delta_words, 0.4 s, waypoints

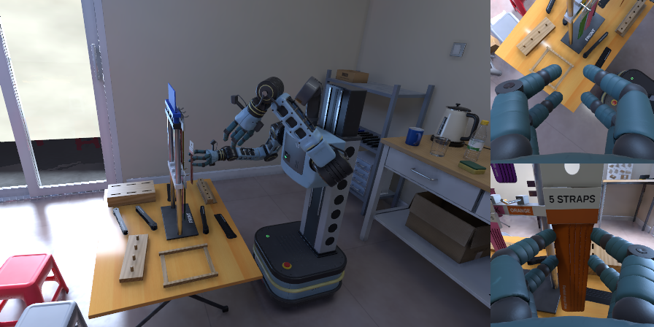R -231 607 1390, -87 0 -49, -49 0 87, 35, tips 18 -25 130, 19 26 131, -19 26 131, -19 -25 131. L -18 330 936, -46 84 30, 55 0 83, 22, tips 19 19 131, 19 -19 131, -19 -20 131, -19 19 130. Base. Camera 1303, 3 40 91, 100 -6 0

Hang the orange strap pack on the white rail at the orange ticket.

R right 15 down 34 near 125 cw 9 close 15t500522492i501462481m501462481r501536484 L near 1 tipaway 0 open 1t500500500i500499500m500500500r500500500 B500500500
